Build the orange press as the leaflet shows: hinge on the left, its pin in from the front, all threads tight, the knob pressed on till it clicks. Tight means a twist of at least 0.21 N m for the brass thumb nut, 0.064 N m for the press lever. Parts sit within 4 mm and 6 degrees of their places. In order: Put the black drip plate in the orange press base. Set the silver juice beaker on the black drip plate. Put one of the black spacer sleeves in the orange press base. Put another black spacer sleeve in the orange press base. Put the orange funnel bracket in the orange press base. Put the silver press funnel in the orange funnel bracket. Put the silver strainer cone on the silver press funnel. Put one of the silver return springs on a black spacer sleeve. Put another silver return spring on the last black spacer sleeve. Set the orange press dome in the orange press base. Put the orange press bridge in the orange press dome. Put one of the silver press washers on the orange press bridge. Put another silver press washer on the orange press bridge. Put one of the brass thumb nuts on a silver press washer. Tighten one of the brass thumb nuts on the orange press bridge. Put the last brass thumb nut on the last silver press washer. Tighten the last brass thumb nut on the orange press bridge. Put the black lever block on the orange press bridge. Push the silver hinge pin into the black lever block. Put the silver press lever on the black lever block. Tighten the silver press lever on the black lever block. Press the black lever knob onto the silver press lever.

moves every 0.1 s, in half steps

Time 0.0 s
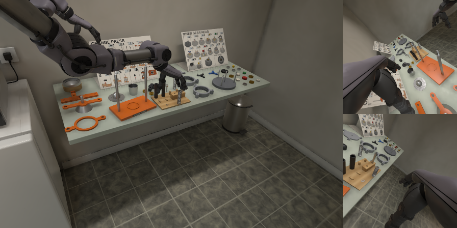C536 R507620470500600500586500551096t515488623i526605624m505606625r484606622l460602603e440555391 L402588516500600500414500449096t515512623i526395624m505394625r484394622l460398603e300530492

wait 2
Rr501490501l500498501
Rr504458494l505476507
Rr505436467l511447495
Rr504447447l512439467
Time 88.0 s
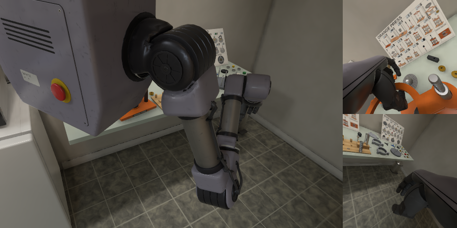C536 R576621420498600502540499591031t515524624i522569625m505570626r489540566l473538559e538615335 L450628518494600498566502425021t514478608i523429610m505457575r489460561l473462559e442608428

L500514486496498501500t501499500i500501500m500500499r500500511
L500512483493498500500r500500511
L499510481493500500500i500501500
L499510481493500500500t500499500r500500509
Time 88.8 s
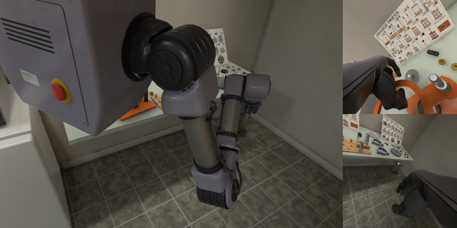C536 R576621421497600502540499591031t515524624i522569625m505570626r489540566l473538559e538615335 L450625515492599486566495425020t515477608i523431610m505454576r489459572l473462559e443606431

L504500481491500501500r500502501
L504500481493500500500m500503498r500501496
Lm500503499r500500495
Lm500503499r500500495
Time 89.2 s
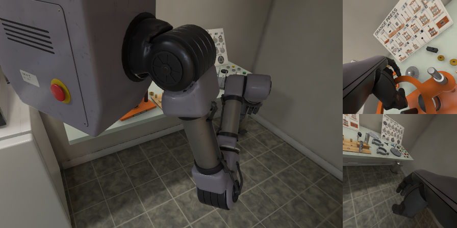C536 R577621420498600502540499591031t515524624i522569625m505570626r489540566l473538559e538615335 L450624513492598482566492425018t515476608i523431610m505456573r489460569l473462559e444605432

Lr500499497
Lm500502500
Lt500499500i500502500m500500501
L502502499t500496500i499505500m500499502
L503498501498500501500t501495499i500505498m500499501r500500499
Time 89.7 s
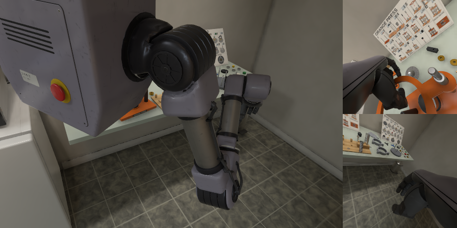C536 R576621420498600502540499591031t515524624i522569625m505570626r489540566l473538559e538615335 L450625513492598482566492425015t515475608i523433610m505458572r489460567l473462559e444605432

L502494503t501488496i499511495m500499499r500500497l500500498
L501494504t502483493i499515492m500500497
L499496503t501487495i499511495r500500497l500500497
L500498500t501494499i500505499m500500497r500500497
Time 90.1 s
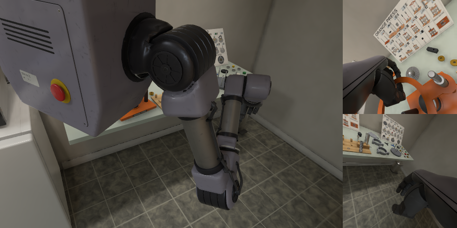C536 R576621420497600502540499591031t515524624i522569625m505570626r489540566l473538559e538615335 L450624513491598482566492425000t516464605i522443605m505457570r489460564l473462557e444604433

Lt499509503i501491505m500499504r500500503l500500503
Lt499512504i501489505
Lt499512504i501489505l500500503
Lt499504502i500497501r500500501
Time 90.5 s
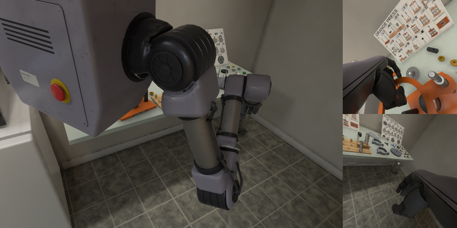C536 R576621420498600502540499591031t515524624i522569625m505570626r489540566l473538559e538615335 L450623513491598482566492425011t516472608i523435610m505457574r489460566l473462559e444604433

L500498500502502503500t500499500i500502499
L501496502506502506500t500497499
L503494501507502507500
L503492501507502507500
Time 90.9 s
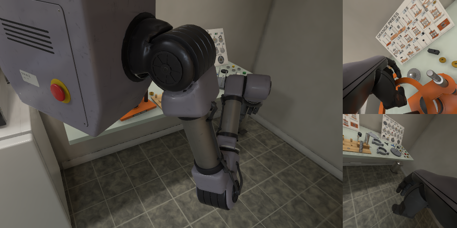C536 R576621420498600502540499591031t515524624i522569625m505570626r489540566l473538559e538615335 L450622514488598485565497424012t515472609i523435610m505456574r489460566l473462560e445604432

L500494500506502506500
L500498500505500504500
hold
L500502500500500500500
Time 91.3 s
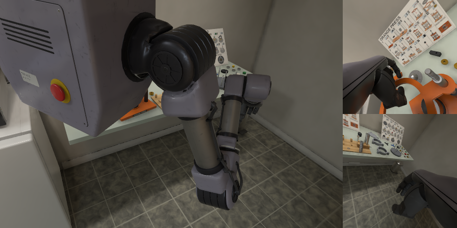C536 R576621420498600502540499591031t515524624i522569625m505570626r489540566l473538559e538615335 L451622514485598489565501424012t515472608i523435610m505456574r489460566l473462560e446604430

hold
hold
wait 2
L498500501
hold
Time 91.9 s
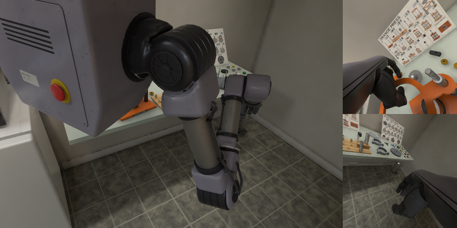C536 R576621420498600502540499591031t515524624i522569625m505570626r489540566l473538559e538615335 L450622514485598488565501424012t515472608i523435610m505456574r489460566l473462560e446604431

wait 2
Lt500499500i500503500
Lt500498500i499505500
Lt500498500
Lt500497500i499505500
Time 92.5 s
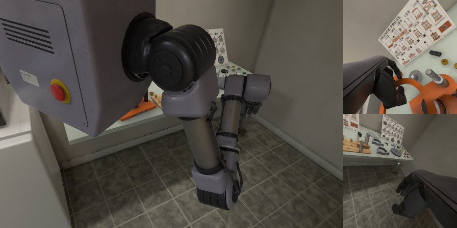C536 R576621420498600502540499591031t515524624i522569625m505570626r489540566l473538559e538615335 L450622514485598488565501424008t515471609i522439610m505456574r489460566l473462560e446604431

Lt500497500i499505500
Lt500497500i499505500
Lt500496500i499505500
Lt500496500i500500499
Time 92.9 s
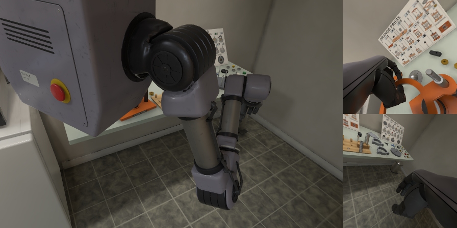C536 R576621420498600502540499591031t515524624i522569625m505570626r489540566l473538559e538615335 L450622514485598488565501424002t515467609i522444610m505456574r489460566l473462560e446604431

Lt500496500i500499499
Lt501497498i500505497
Lt502490494i499514493m500500497r500500497l500500498
Lt503484490i499520487
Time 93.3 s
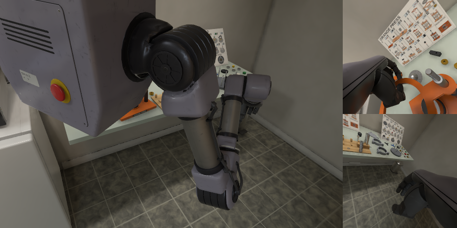C536 R576621420498600502540499591031t515524624i522569625m505570626r489540566l473538559e538615335 L450622514485598488565501424000t516465608i522444609m505456574r489460566l473462559e446604431

Lt503482490i499519487m500500497r500500497l500500497
Lt503481490i498519487m500500497r500500497
Lm500500497r500500497l500500498
Lm500500497l500500498
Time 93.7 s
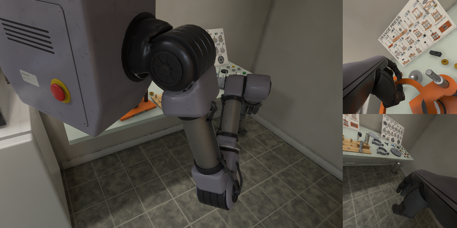C536 R576621420498600502540499591031t515524624i522569625m505570626r489540566l473538559e538615335 L450622514485598488565501424000t515464608i522446609m505456569r489460561l473462556e446604431

Lm500500497r500500497l500500498
hold
L499498498501500497500m500500497r500499497l500499498
L499498498501500494500
L499496498503500493500m500500497r500499498l500499498
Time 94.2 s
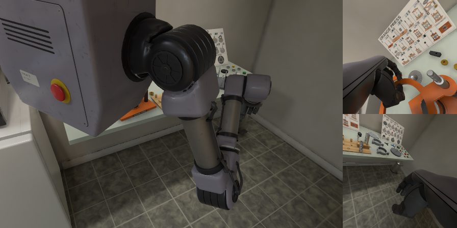C536 R576621420498600502540499591031t515524624i522569625m505570626r489540566l473538559e538615335 L450622514487598489565500424000t515464608i521446609m505456565r488459558l473461553e446605431

L497492499506500494500
L496488498506500494500
L496486498506500491500t504481489m500499499r500499499l500499498
L496484498508500490500
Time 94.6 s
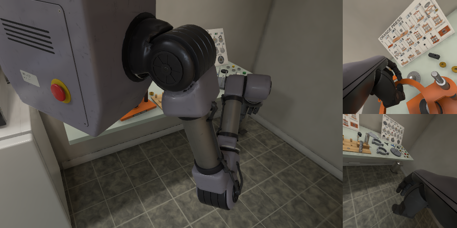C536 R577621420498600502540499591031t515524624i522569625m505570626r489540566l473538559e538615335 L450621514492599492565499424000t515464609i522446610m505456563r488458556l472461552e445606430

L497482499507500493500
L497482499507500493500
L497482499507500493500
L496482501t503483489i498521483r500499500
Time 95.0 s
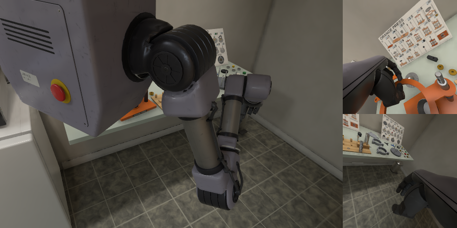C536 R577621420498600502540499591031t515524624i522569625m505570626r489540566l473538559e538615335 L451620514497600496565499424000t515463608i522444612m505455563r488458556l472460551e444607428

L497482502505500497500
L497482502
hold
hold
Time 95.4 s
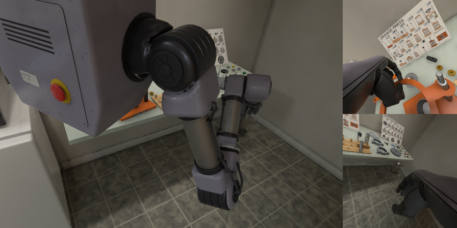C536 R577621420498600502540499591031t515524624i522569625m505570626r489540566l473538559e538615335 L451620514498600497565499424000t515462608i522444613m505455563r488457556l472460551e443607428

L497488502t502491495i499512492
L497492502t501500500i500501500
L497494502t500501500i500499500
L498498501
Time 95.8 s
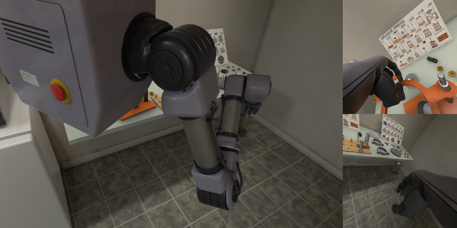C536 R576621420498600502540499591031t515524624i522569625m505570626r489540566l473538559e538615335 L450619514498600498565500424000t515464609i522443613m505455563r488457556l472460551e443607428

Lt500500499i500498499
L500498500t500501500i500498500
L500494500t500505500i500495500m500500501
L500490500t500509501i501492499m500501505r500502504l500501504
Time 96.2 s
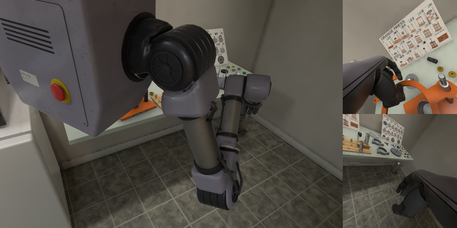C536 R576621420497600502540499591031t515524624i522569625m505570626r489540566l473538559e538615335 L450619514498600498565500424005t515467608i522440613m505455563r488457556l472460551e443607428

L500484500t500511502i501491498m500502507r500501505l500501505
L500476500t500511500i501491497m500502508r500501505l500501506
L500470500t501509500i501491498m500500506r500501506l500501505
L500468500t501507500m500499504l500501504
